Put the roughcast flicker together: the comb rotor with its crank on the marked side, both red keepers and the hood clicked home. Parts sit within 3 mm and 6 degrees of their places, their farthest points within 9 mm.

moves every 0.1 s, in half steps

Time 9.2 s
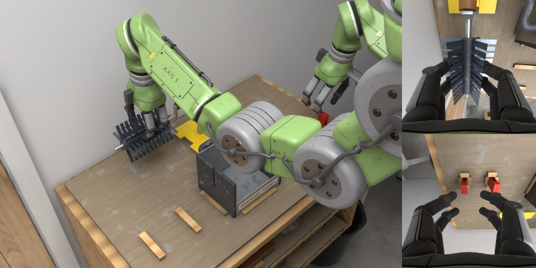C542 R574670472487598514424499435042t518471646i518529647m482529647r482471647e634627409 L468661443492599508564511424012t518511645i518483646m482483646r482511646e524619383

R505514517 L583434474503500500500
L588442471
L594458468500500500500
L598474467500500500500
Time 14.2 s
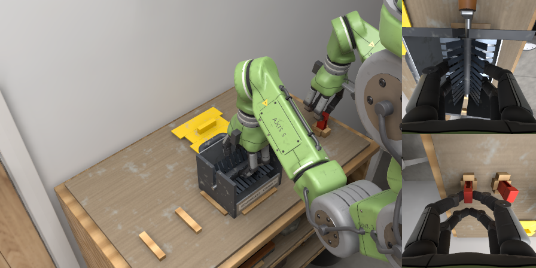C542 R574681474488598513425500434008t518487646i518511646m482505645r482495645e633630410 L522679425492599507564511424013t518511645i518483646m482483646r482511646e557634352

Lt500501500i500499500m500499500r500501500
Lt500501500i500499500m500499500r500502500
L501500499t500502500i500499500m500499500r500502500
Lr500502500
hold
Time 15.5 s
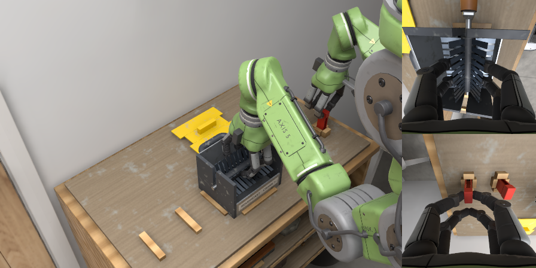C542 R575677474488598513425500434008t518488646i518511646m482504645r482496645e633629410 L522677425488599510563515424035t518523646i518473646m482473646r482523646e558634350

R479442481 L503468497503500503500i500489501m500489501
R458430465t500538472 L502456496501500501500i500496500m500495500r500508500
R440432452 L502442496t500503500
R429442443 L499432493
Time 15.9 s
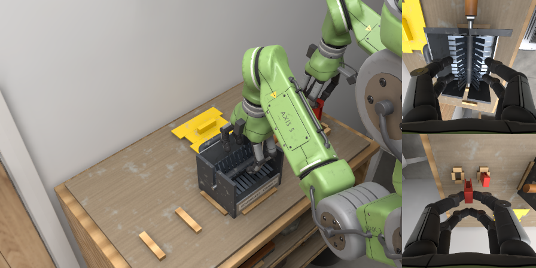C542 R566664468488598513425500434008t518488646i518511646m482504644r482496644e630625411 L522667425487598512563518424057t518536647i518463647m482463647r482536647e558631350

R425448439 L478436474499500499500
R427450437 L453452454496500496500
R425452436499502501500 L434474439496500496500
R422456436 L424492432496500496500
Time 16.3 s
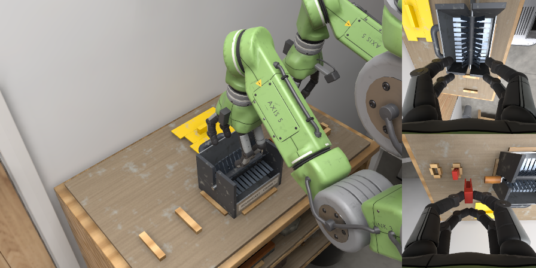C542 R550653454489598514424500435008t518488646i518511646m482504644r482496644e620620413 L513657416489599511563515424058t518537647i518463646m482463647r482537647e557626349

R421466434 L420500427494500497500
R420478433 L421500429494500497500
R420490433e441482493 L423500427494500497500
R420500433e439484489 L423498427494500497500
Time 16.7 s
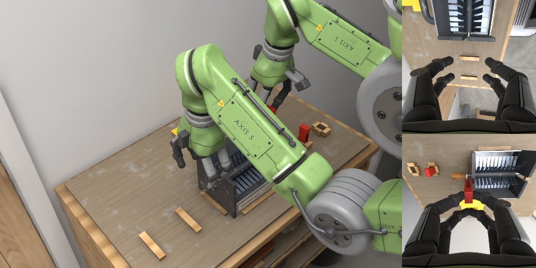C542 R531648440489598513424500435008t518488646i518511646m482504644r482496644e607616413 L495657400493599507564510424058t518537647i518463646m482463647r482537647e553624349

R418504431 L423498427494498497500
R418504431499502501500 L423500430494498497500
R417504433 L423500430494500497500
R421506434 L423498430496500498500
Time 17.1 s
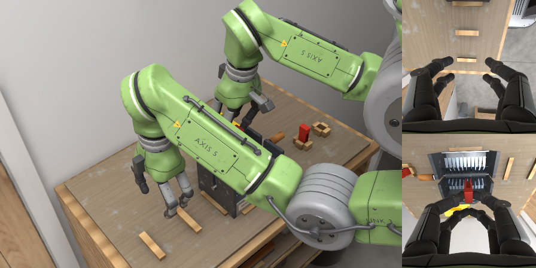C542 R513649425490599513423501436008t518488646i518511646m482504644r482496644e592612409 L478657385497600504564505424058t518537647i518463646m482463647r482537647e544622350

R438510449 L423498430496500498500
R458512465 L427498432494500497500
R481508483 L441498443496500498500
L457496458497500500500
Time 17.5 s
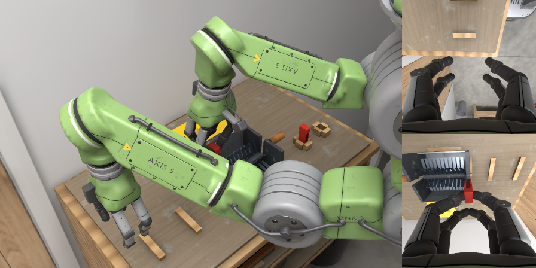C542 R502651416490599513423500436008t518488645i518511646m482504644r482496644e583611406 L461658370500600501564501423058t518537647i518463646m482463647r482537647e532620349

L481496480
R506498503500500503500 L496496496
L503498500
hold
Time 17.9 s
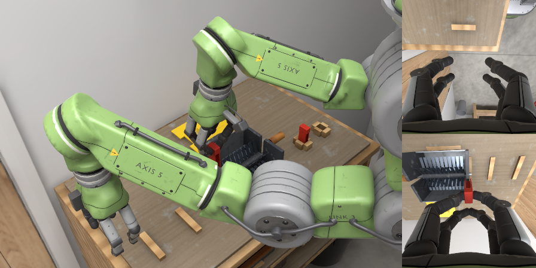C542 R502651417488598513423499436008t518488645i518511646m482504644r482496644e584611406 L458658367500600501564500423058t518537647i518463646m482463647r482537647e530619349

Le504470499
hold
hold
R506498500 L504498502
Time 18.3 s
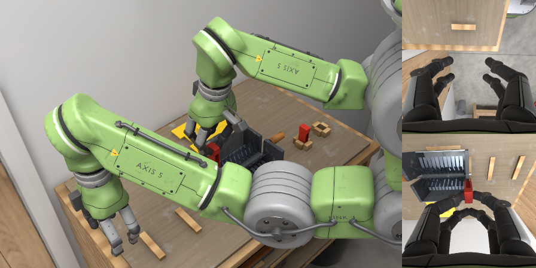C542 R502651417488598513423499436008t518488645i518511646m482504644r482496644e584611406 L458658367500600500564501423058t518537647i518463646m482463647r482537647e530619349

hold
Le503468500
Le503468500
L503498500e503468500
hold
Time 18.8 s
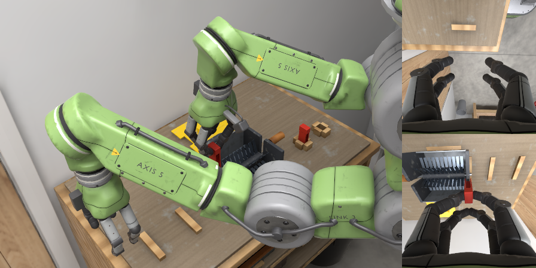C542 R502651417488598513423499436008t518488645i518511646m482504644r482496644e584611406 L458658367500600500564501423058t518537647i518463646m482463647r482537647e530619349

hold
R504500502499498501500
R503502503496496504500
R503504503
R504506502
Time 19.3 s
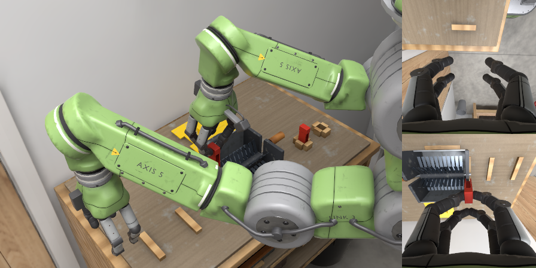C542 R502652417486598511424497435008t518488645i518511646m482504644r482496644e585613407 L458658367500600500564501423058t518537647i518463646m482463647r482537647e530619349

R504512499
R503518500
R503526500
R503532500
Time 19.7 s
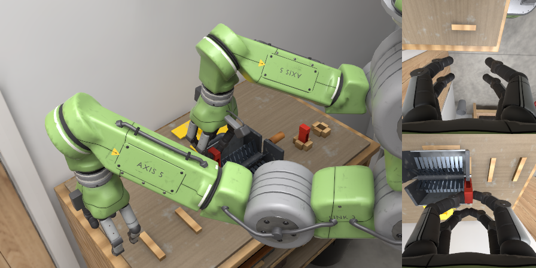C542 R502656417486598511424497435008t518488645i518511646m482504644r482496644e585615407 L458658367500600500564501423058t518537647i518463646m482463647r482537647e530619349

R504536499
R503534500
R503532500
R503528500
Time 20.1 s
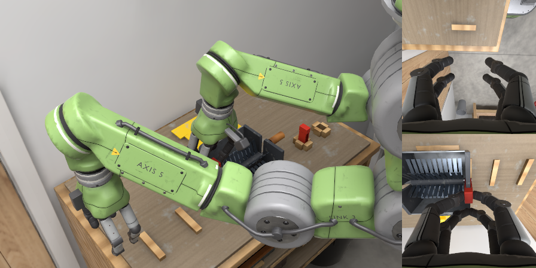C542 R502664417487598511424497435008t519488645i518511646m482504644r482496644e586618407 L458658367500600500564501423058t518537647i518463646m482463647r482537647e530619349

R503524500
R504526502
R504532502
R503538503
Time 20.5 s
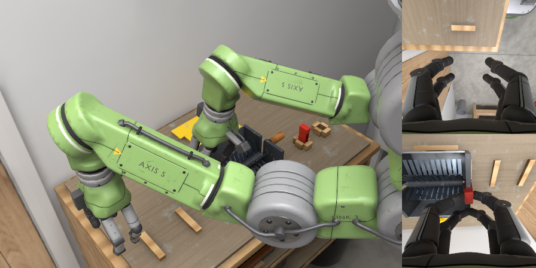C542 R502665417485598511424496435007t518488645i518511646m482504644r482496644e586619407 L459657367499600501564501423058t518537647i518463646m482463647r482537647e529619349

hold
R504534502
R504522502
R503510503
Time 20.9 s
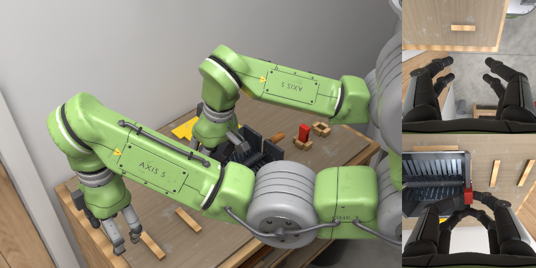C542 R502665417486598510424496435007t518488644i518511645m482504644r482496644e586619407 L459657367499600501564501423058t518537647i518463646m482463647r482537647e529619349

R503500503501500499500
R504492502
R504490502
hold
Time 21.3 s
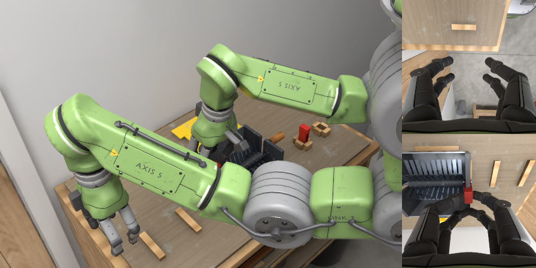C542 R502665417487599510424497435008t519488645i518511646m482504644r482496644e586619407 L458658367500600500564500423058t518537647i518463646m482463647r482537647e530619349

hold
hold
Rt500531481i500456468m500461469r500539469
Rt500511495i500482492m500485492r500515492
Rt500499500i500500501m500500501r500500501 L503498500
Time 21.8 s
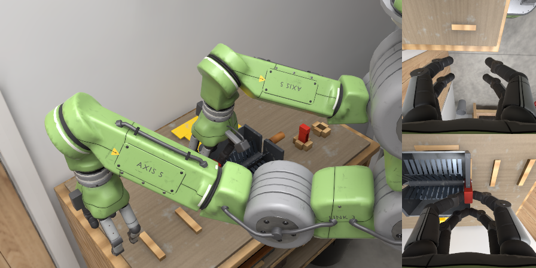C542 R502665417486598511424497435009t519487645i518511646m482505645r482495645e587619407 L458658367500600500564501423058t518537647i518463646m482463647r482537647e530619349

Rt500499500i500501500m500501500r500499500
Rt500499499i500501499m500501499r500499499
Rt500499500i500501499m500501499r500499499
Rt500494500i500506499m500506500r500494500
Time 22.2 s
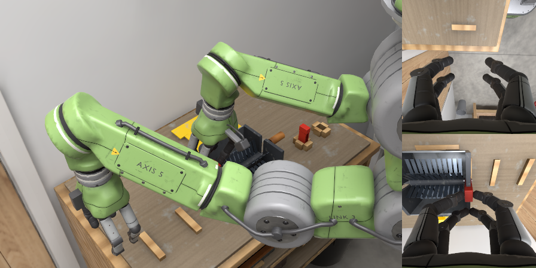C542 R502664417486598511424497435014t519485645i518515647m482507645r482493645e587619407 L458658367500600500564501423058t518537647i518463646m482463647r482537647e530619349

Rt500487501i500513499m500517501r500483501
Rt500485501i500515499m500520501r500480501
Rt500491501i500510500
Rt500497501
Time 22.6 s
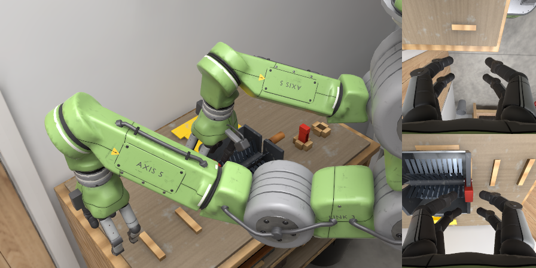C542 R502664417486598511424497435042t519470646i518528646m482525646r482475646e587619407 L458658367500600500564501423058t518537647i518463646m482463647r482537647e530619349

hold
R503498500t500501500
R503492500
R503484500
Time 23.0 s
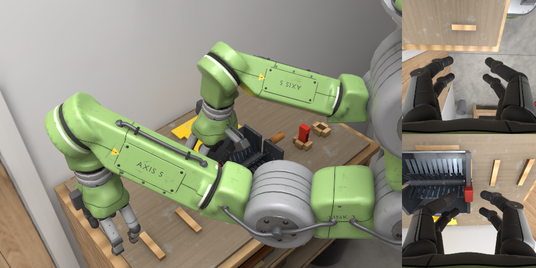C542 R502664417486598511424497435042t519471647i518529646m482528646r482472646e586618407 L458658367500600500564501423058t518537647i518463646m482463647r482537647e530619349

R503470500
R507456502
R526452516
R549456537
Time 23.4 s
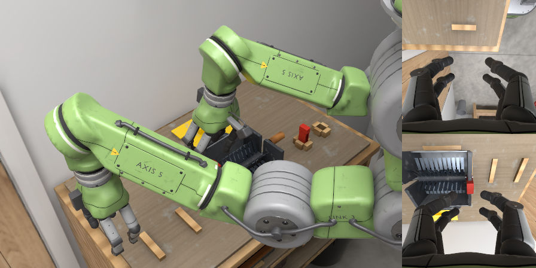C542 R504656418486598511424497435042t519471646i518529646m482528646r482472646e587616407 L458658367500600500564501423058t518537647i518463646m482463647r482537647e530619349

R565474551501500499500
R576494560
R580508562
R579514560e560512514 Le497502500
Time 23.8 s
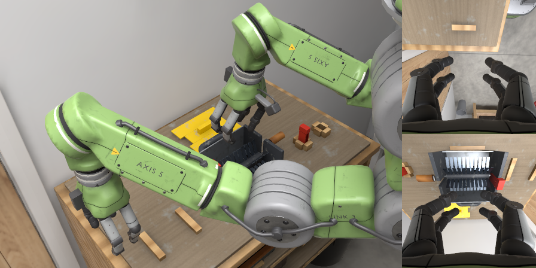C542 R519653431486598511425497434042t519471646i518529646m482528646r482472646e599619411 L458658368500600500564501423058t518537647i518463646m482463647r482537647e530619349

R578522559502502496500
R578528559
R578530559
R575528559501500499500
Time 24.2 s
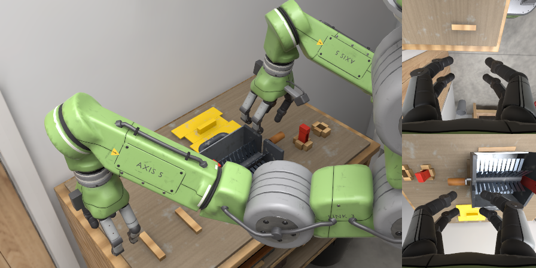C542 R536659443487599512424498435042t519471646i518529646m482528646r482472646e613623413 L458658367500600500564501423058t518537647i518463646m482463647r482537647e529619349

R576530560
R576530557503500497500
R575530556
R572532553
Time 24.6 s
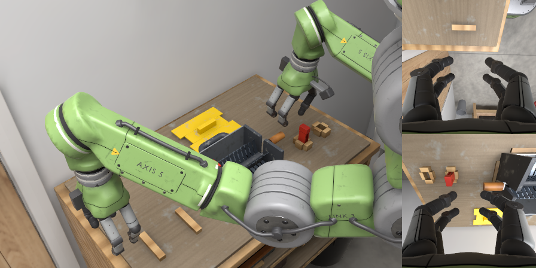C542 R552665456488599513424499435042t519471646i518529646m482528646r482472646e624627412 L458658367500600500564501423058t518537647i518463646m482463647r482537647e529619349

R554536540
R533534523
R515520510
hold
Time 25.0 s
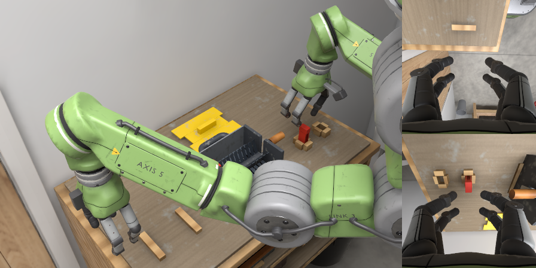C542 R560672462488599513424499435042t519471646i518529646m482528646r482472646e628630411 L458658368500600500564501423058t518537647i518463646m482463647r482537647e529619349

hold
hold
R503512497t500505500i500496500m500496500r500504500
R503524497501498499500
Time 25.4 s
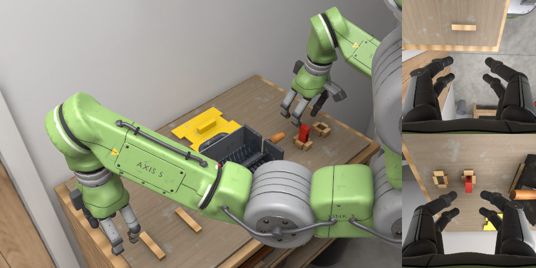C542 R560672462489599513424500435042t519471646i518529646m482528646r482472646e628630411 L458658367500600500564501423058t518537647i518463646m482463647r482537647e529619349

R503530497t500505500i500496500
R501528499t500505500i500496500m500496500r500504500
R503524500t500505500i500496500m500496500r500504500
R503516500t500505500i500496500
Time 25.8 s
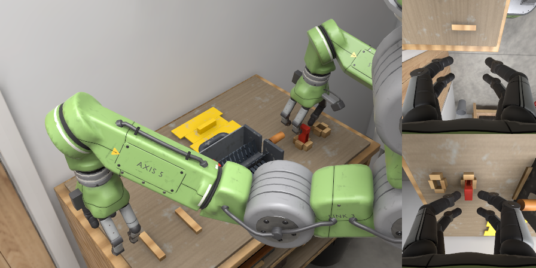C542 R560679462489599513425501434028t519479646i518523646m482523646r482477646e629632410 L458658368500600500564501423058t518537647i518463646m482463647r482537647e529619349

R503508500t500505500i500496500m500496500r500504500
Rt500505500i500496500m500496500r500504500
Rt500505500i500496500
Rt500505500i500496500m500496500r500504500
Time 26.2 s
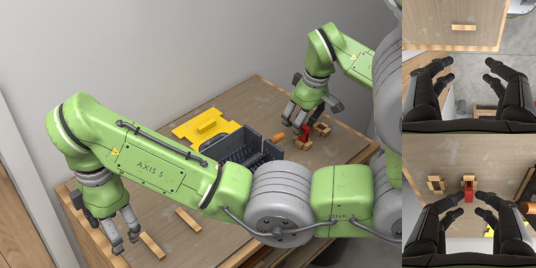C542 R560680462489599513425501434018t519485646i518519646m482518646r482482646e629633410 L458658367500600500564501423058t518537647i518463646m482463647r482537647e529619349

Rt500505500i500496500m500496500r500504500
Rt500505500i500496500
Rt500499500i500501500m500496500r500504500
Rt500499500m500496501r500504501
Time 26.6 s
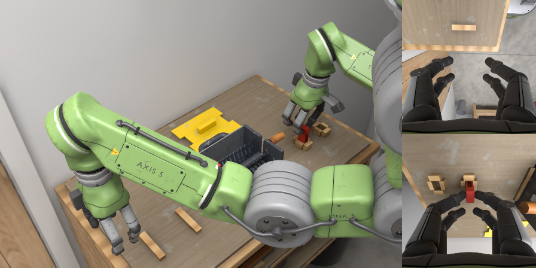C542 R560680462489599513425501434013t519488647i518517647m482515646r482485646e629633410 L458658367500600500564501423058t518537647i518463646m482463647r482537647e529619349

hold
Rm500496500r500504500
R501498499m500494500r500506500
R501492499m500494500r500506500
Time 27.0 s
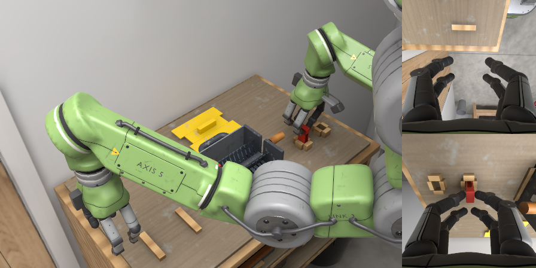C542 R560680462489599513425501434015t519487647i518518646m482510647r482490647e629633410 L458658368500600500564501423058t518537647i518463646m482463647r482537647e529619349

R503486500m500495500r500505500
R503474500t500509496i500488496m500489494r500511494
R500458497t500526486i500466482m500468478r500532478
R488436490t500504500i500497501m500498500r500502500
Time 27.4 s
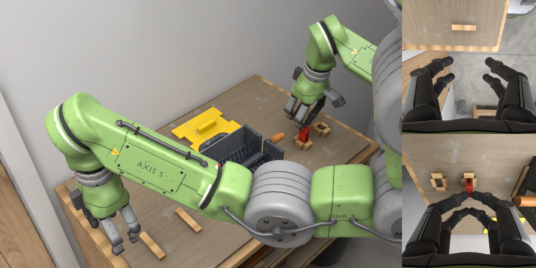C542 R560675462489598514425501434000t519496643i518508643m482505646r482495646e629631411 L458658368500600500564501423058t518537647i518463646m482463647r482537647e529619349

R475418480t500498504i500503504
R464416471500502500500t500499503i500502503
R453422465t500502501i500498501
R443432457i500496500
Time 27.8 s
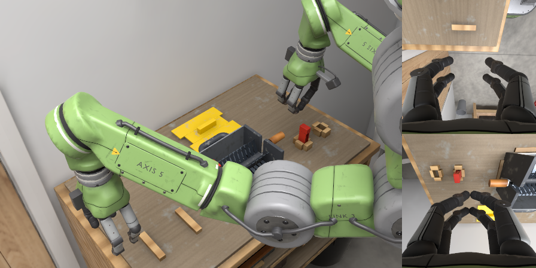C542 R552657456489598514424501435000t519495647i518510646m482507648r482493648e622624413 L458658367500600500564501423058t518537647i518463646m482463647r482537647e529619349

R438448452t500501500i500496500
R431468447i500495500
R428486444t500512494i500484492m500482491r500518491
R440500455t500507497i500491496m500488495r500512495
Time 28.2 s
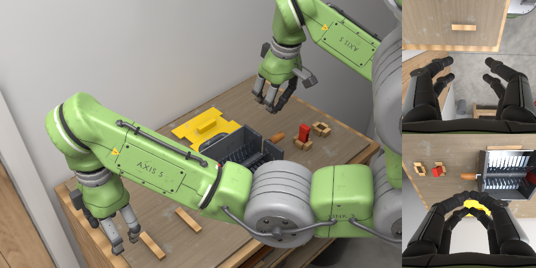C542 R536650445490598514424501435000t519495647i518507647m482506647r482494647e610619414 L458658367500600500564501423058t518537647i518463646m482463647r482537647e529619349

R460506469t500503498i500497498m500494497r500506497
R482506484
hold
Ri500496498
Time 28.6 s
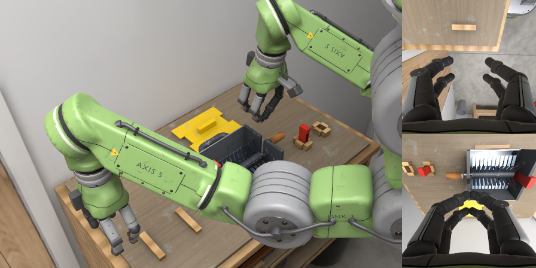C542 R530651441490598514424501435000t519496646i518508647m482506647r482494647e606619413 L458658367500600500564501423058t518537647i518463646m482463647r482537647e530619349

hold
hold
hold
R519510512t500500499i500498499m500497498r500503498
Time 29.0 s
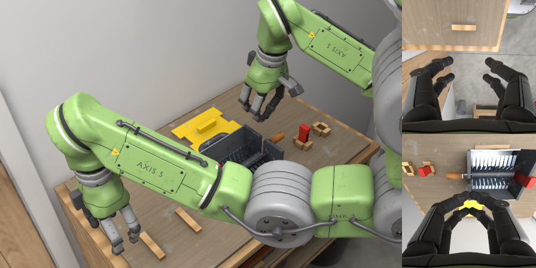C542 R531651441489598514424501435000t519496646i518508646m482506647r482494647e606619413 L458658367500600500564501423058t518537647i518463646m482463647r482537647e529619349

R540522528t500490500i500508500m500508499r500492499
R558530538t500479501i500518501m500520500r500480500
R570536547t500477500i500521500m500524500r500476500
R572540550499500501500t500484500i500515500m500518500r500482500
